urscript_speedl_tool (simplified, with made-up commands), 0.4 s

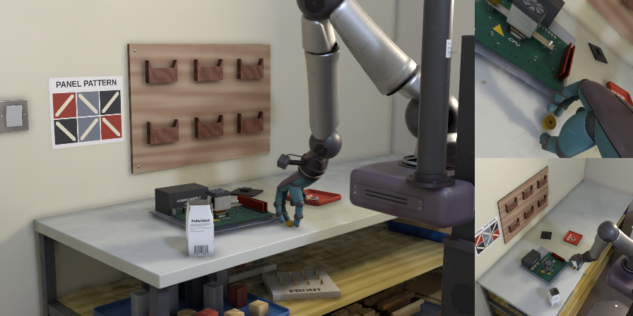R 132 425 1576, 0 100 0, -53 0 85, 34, tips 15 23 124, 24 71 125, 7 72 125, -10 40 66, -21 39 59. Base. Camera 445, 0 17 99, 100 0 0

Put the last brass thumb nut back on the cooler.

speedl(in_tool([0.000, 0.000, 0.000, 0.00, 0.00, 0.00]), a=5)
rq_move(186)
set_thumb([0.000, 0.010, 0.000])
set_index([0.000, -0.009, 0.000])
set_middle([0.000, -0.013, 0.000])
set_ring([0.000, 0.000, 0.000])
set_little([0.000, 0.000, 0.000])
set_base([0.000, 0.000, 0.000])
